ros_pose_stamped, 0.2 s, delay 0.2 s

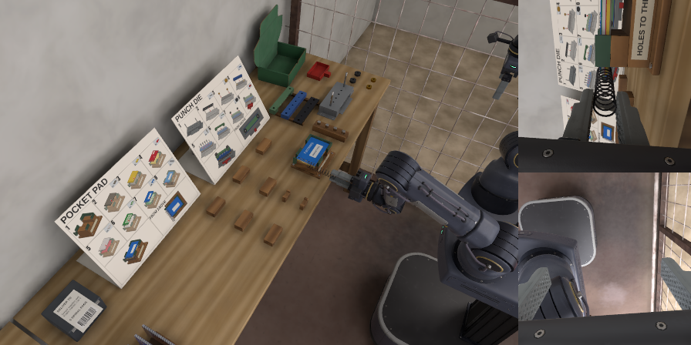R 201 -326 353, 0 0 -100, 0 -100 0, 110. L 577 66 66, 100 0 0, 0 7 -100, 21. Base. Camera 342 1005 1196, 32 -55 -77, -86 -50 0
right_pose: {position: {x: 0.2008, y: -0.3258, z: 0.3530}, orientation: {x: 1.000, y: 0.000, z: -0.001, w: 0.000}}
right_gripper: {position: 0.1100}
left_pose: {position: {x: 0.5771, y: 0.0663, z: 0.0664}, orientation: {x: -0.484, y: 0.516, z: -0.482, w: 0.518}}
left_gripper: {position: 0.0215}
base: {forward: 0.0000, left: 0.0000, turn_left: 0.000}

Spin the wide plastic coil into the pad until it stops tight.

right_pose: {position: {x: 0.2009, y: -0.3260, z: 0.3529}, orientation: {x: 1.000, y: 0.000, z: -0.001, w: 0.000}}
left_pose: {position: {x: 0.5788, y: 0.0661, z: 0.0664}, orientation: {x: -0.193, y: 0.681, z: -0.189, w: 0.680}}
left_gripper: {position: 0.0199}
base: {forward: 0.0001, left: 0.0001, turn_left: 0.000}
